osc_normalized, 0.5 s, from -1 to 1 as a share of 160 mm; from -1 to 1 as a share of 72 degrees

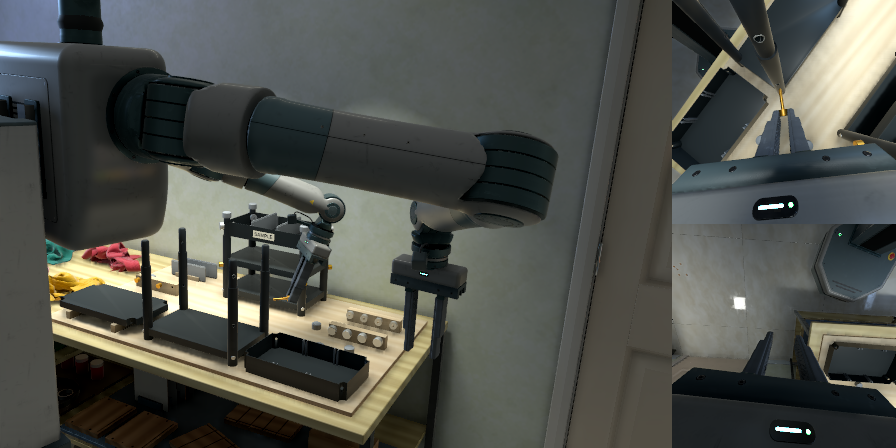R 467 -417 1016, 0 0 -100, -16 99 0, 40. L 645 89 916, -32 19 -93, 53 85 0, 14. Base. Camera -410 -917 1511, 75 61 -26, 64 -76 5

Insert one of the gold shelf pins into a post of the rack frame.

[0.000, 0.000, 0.000, 0.000, 0.000, 0.000, 0.37, -0.002, -0.003, -0.016, 0.000, 0.000, 0.000, 1.00, 0.000, 0.000, 0.000]
